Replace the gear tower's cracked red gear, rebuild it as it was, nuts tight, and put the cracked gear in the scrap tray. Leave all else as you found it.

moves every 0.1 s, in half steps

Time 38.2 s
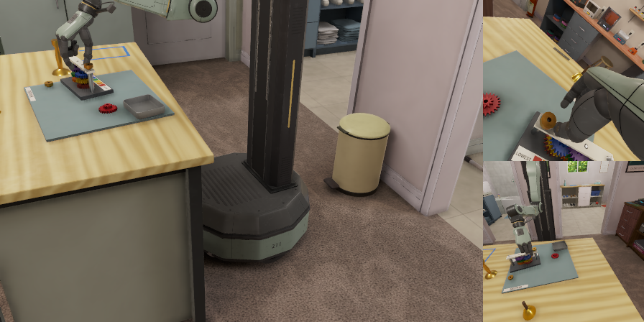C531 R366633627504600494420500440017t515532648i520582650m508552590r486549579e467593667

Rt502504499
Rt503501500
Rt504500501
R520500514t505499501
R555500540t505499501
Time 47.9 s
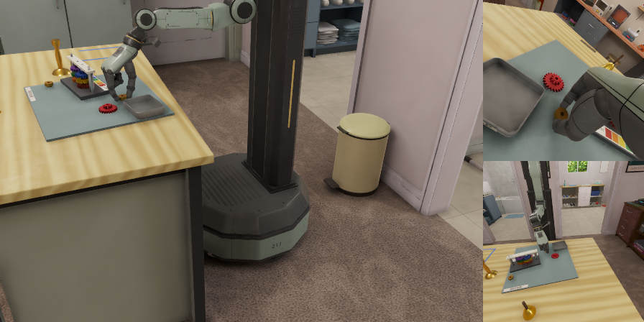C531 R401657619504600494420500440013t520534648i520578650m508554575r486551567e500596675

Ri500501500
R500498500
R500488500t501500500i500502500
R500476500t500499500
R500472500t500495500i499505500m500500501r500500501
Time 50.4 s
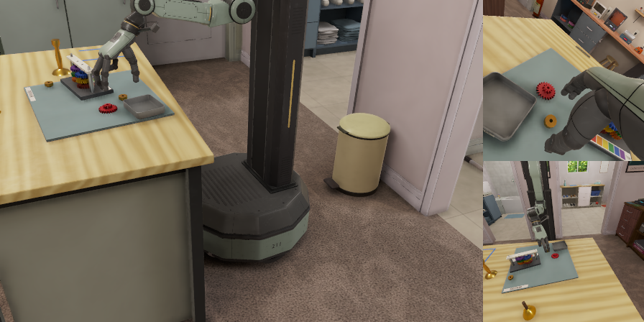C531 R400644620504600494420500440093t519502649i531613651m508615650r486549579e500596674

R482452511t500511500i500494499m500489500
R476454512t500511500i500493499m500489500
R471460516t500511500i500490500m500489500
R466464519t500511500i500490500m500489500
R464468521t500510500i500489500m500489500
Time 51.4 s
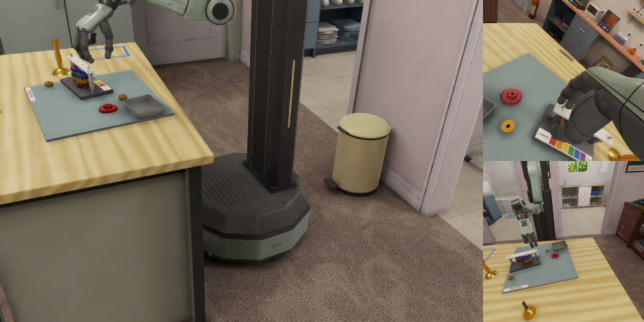C531 R380627631504600494420500440043t519525649i531586650m508587650r486549579e481596670

R455490526t501504500i500499500m500497500r500500499
R455494526t500501500m500499500r500499501
R455498526i500499500
R455500526t500504499i500497499m500498499r500500499
R455506526t500501500i500499500m500500501r500501500
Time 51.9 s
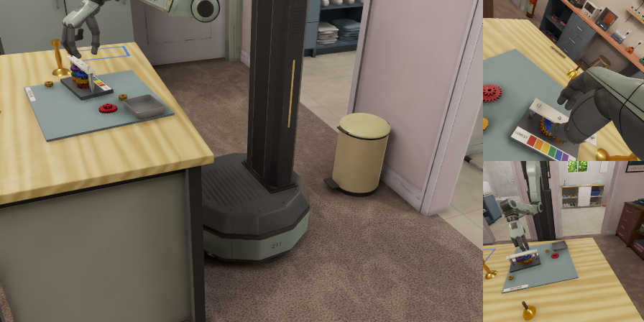C531 R368626639505600494420500440037t519528648i531584649m508584649r486548579e470594670

R457510525
R468516520m500501501r500500501
R479520514
R489512505
R498504500
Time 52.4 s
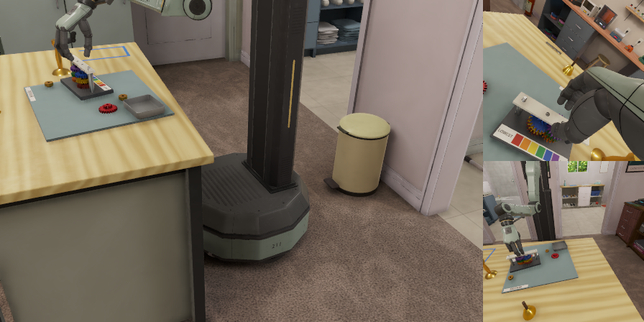C531 R361630642505600494420500440038t519527649i531585650m508585650r486549580e463592671

hold
hold
R504506499
R506512500
R504518501
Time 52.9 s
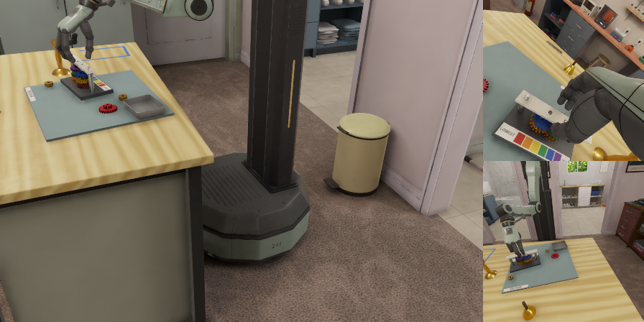C531 R362632643504600494420500440038t519527649i531585650m508585650r486549580e465593671

R500522500
R500522500
R500516500
R500508500
hold
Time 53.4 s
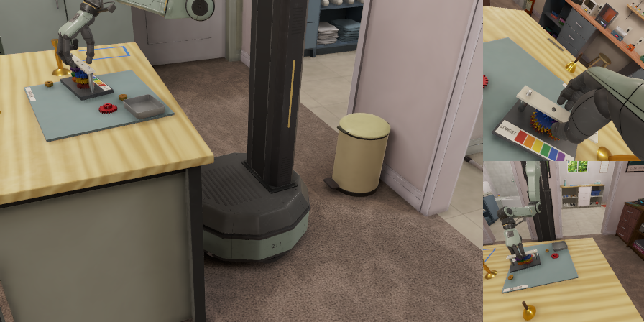C531 R362636642504600494420500440038t519527649i531585650m508585650r486549580e466593671

hold
Rt500502500i500498500m500497500
Rt500505500i500495500m500494500
Rt500505500
Rt500505500i500495500m500494500
Rt500504500i500495500m500494499
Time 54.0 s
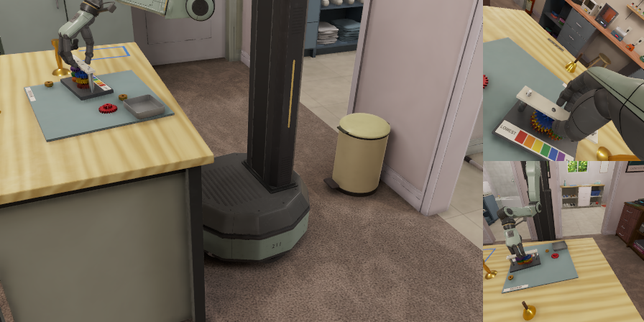C531 R362636642504600494420500440027t520533649i531579650m508579651r486549580e466593671

Rt500504500i500495500m500499499
Rt500501500i499500500
Rt501508498i499496499m500495498r500500499
Rt501516496i499492498m500490497r500500496
Rt502522493i499488497m499487496
Ri499488496r500500496
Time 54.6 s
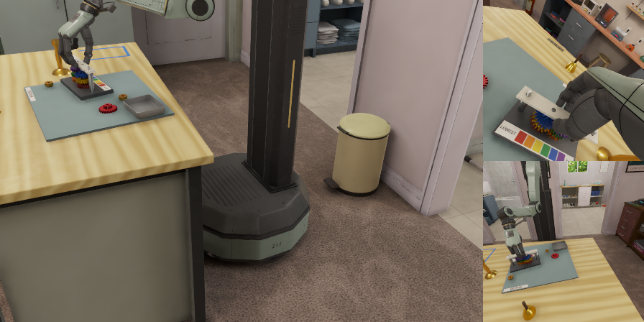C531 R362636642504600494420500440022t520536648i531577650m508577650r486549576e466593671

Rt502522493i498488496m499487495r500500497
Rr500500497
Rr500501497
Rr500501497
R500498500
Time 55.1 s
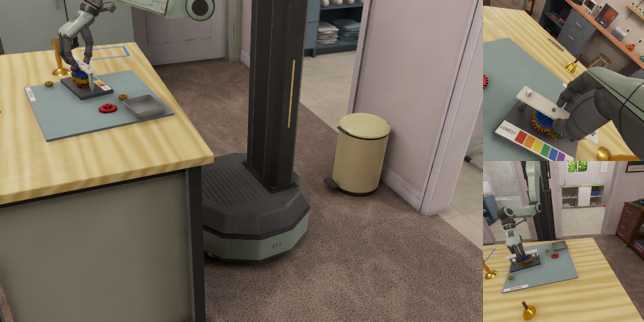C531 R362636642504600494420500440022t520536648i530577650m508577650r486550571e466593671

R500488500r500501497
R500476502
R500460502
R501448496r500501498
R507452478500508500500
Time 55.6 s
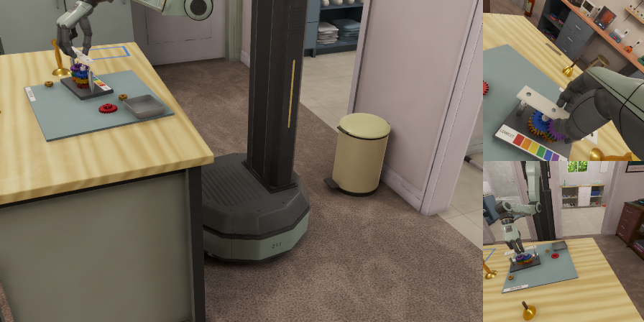C531 R362627642504600494420500441022t520536649i530577650m508577650r486551568e464593671

R511466454500518500500
R519482427502524500500
R523492410500528500500
R523504403500530500500
R523512403500530500500
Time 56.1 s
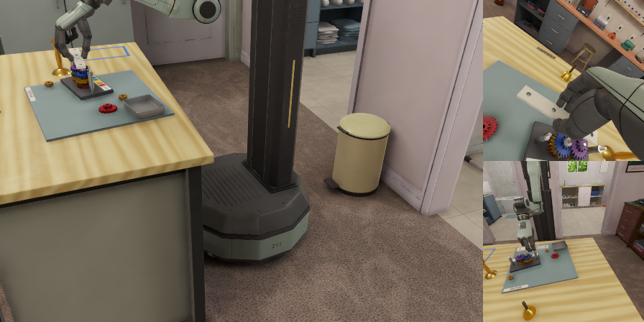C531 R367624620503600494407501463022t520536649i530577650m508577650r486551568e469594665

R523520403498530500500
R523530405498532500500
R523542412500532500500
R521552418500530500500
R517564430498530500500
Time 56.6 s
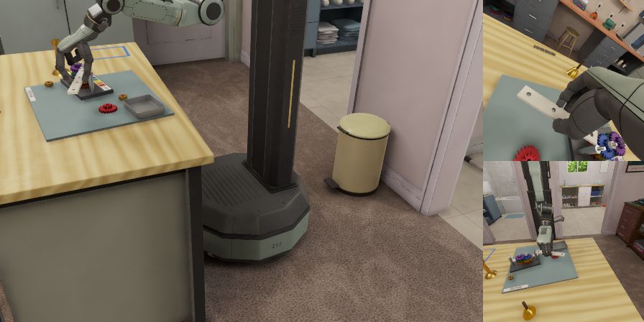C531 R373635595501600494400501492022t520536649i530577650m508577650r486551568e471593657

R514574441499530502500
R511578460498528500500
R507574478498524500500
R502556491500516500500
R500536498500508500500
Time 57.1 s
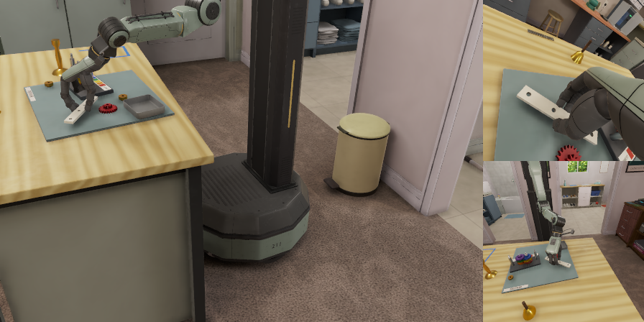C531 R375654587499600494401500513022t520536649i530577650m508577650r486551568e469591650

R500524500
R502520501
R500510502
R500504502t501522493i499489497m500488496
hold
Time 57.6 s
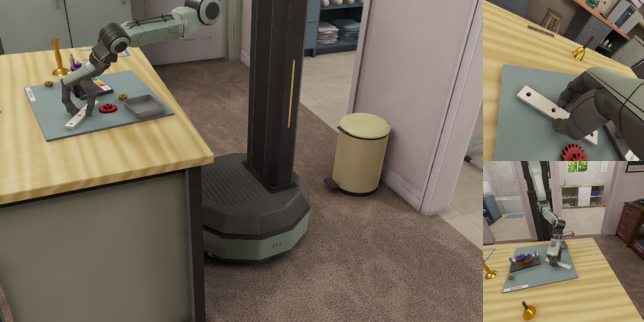C531 R375657587499600494401500514022t520535649i530577650m508576650r486551568e469591650

hold
Rt500512497i499494499m499494498
Rt500501500i499500500m499500500
R500500500t500499500i500501500
R500498500m500501500
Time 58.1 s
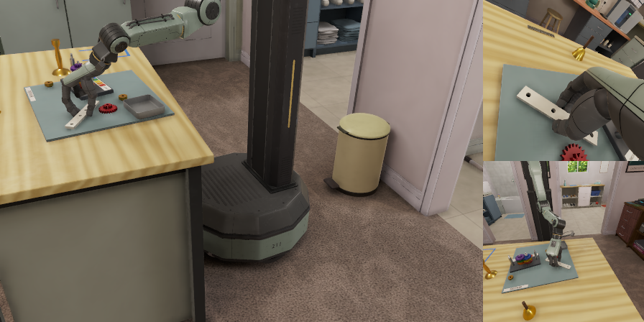C531 R375657587499600494401500514025t520533649i530578650m508577650r486551568e469591650

R500490500t500500499i500501500m500502500
R500482500i500502500
R500478500t500496500i500505500m500505500r500500501
R500480500t500492500i500509500m500508500r500498505
R498488500t500489500i500511500m500511500r500499506
